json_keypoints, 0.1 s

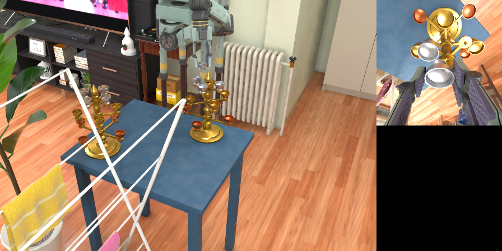R 643 384 343, 23 19 -95, -64 77 -1, 40. Base. Camera 2013 1039 1044, -73 -39 -56, -47 88 0
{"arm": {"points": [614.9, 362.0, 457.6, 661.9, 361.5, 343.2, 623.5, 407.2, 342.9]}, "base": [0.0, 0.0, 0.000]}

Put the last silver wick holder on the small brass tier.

{"arm": {"points": [581.0, 395.2, 436.3, 625.7, 395.6, 322.0, 596.6, 437.1, 322.1]}, "base": [0.1, 0.0, 0.000]}
